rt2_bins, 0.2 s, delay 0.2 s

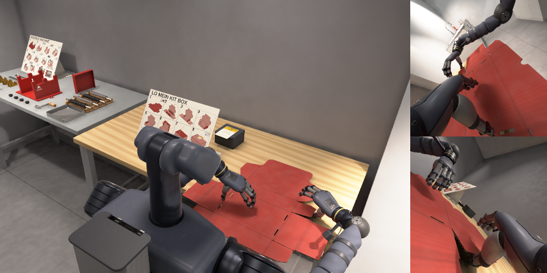R 669 -194 844, 44 57 -69, 25 66 71, 71, tips 14 4 124, 21 90 126, 4 90 125, -12 91 122, -27 89 109. L 528 43 843, 18 -10 -98, -10 99 -12, 96, tips 16 12 123, 21 -106 124, 4 -106 125, -13 -107 122, -28 -104 102. Base. Camera -378 -363 1696, 74 46 -50, 54 -84 2

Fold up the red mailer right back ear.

0 128 128 128 128 128 128 59 129 127 129 128 128 128 128 128 128 128 128 128 128 128 128 138 132 119 134 124 120 0 128 128 128 128 128 128 128 128 128 128 128 128 128 128 128 128 128 128
